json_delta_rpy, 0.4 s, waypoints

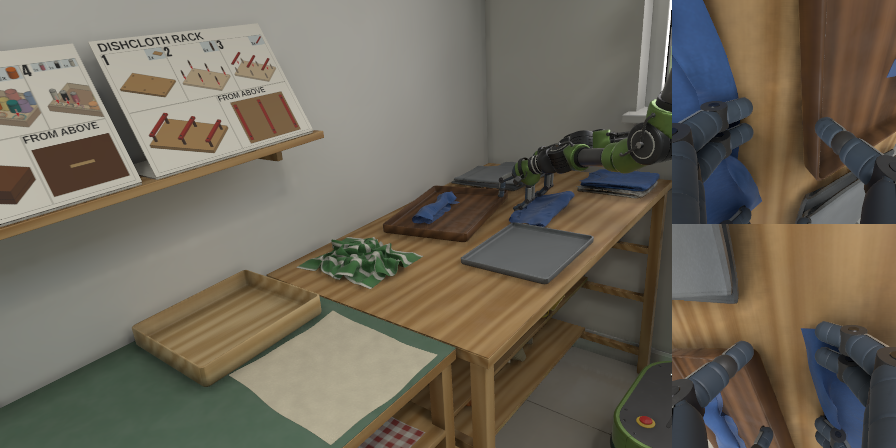R 634 -110 40, 50 0 -87, -87 0 -50, 50, tips 0 -34 146, 12 33 147, -12 33 147. L 638 14 32, 50 0 -87, 87 0 50, 50, tips 0 34 145, 12 -33 147, -12 -33 147. Base. Camera -188 1542 635, 70 -63 -35, -70 -71 -12

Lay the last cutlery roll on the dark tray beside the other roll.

{"right": {"position": {"x": -25.7, "y": 12.4, "z": 33.9}, "rotation": {"roll": -0.1, "pitch": 9.4, "yaw": -0.1}, "grip": 0.60, "thumb": {"thumb_x": 0.0, "thumb_y": -13.0, "thumb_z": 0.0}, "index": {"index_x": 0.0, "index_y": 12.0, "index_z": 0.0}, "middle": {"middle_x": 0.0, "middle_y": 12.0, "middle_z": 0.0}}, "left": {"position": {"x": -29.1, "y": 15.0, "z": 38.8}, "rotation": {"roll": 0.1, "pitch": 9.0, "yaw": -0.4}, "grip": 0.60, "thumb": {"thumb_x": 0.0, "thumb_y": 12.0, "thumb_z": 0.0}, "index": {"index_x": 0.0, "index_y": -13.0, "index_z": 0.0}, "middle": {"middle_x": 0.0, "middle_y": -13.0, "middle_z": 0.0}}, "base": {"forward": 0.1, "left": 0.0, "turn_left": 0.0}}
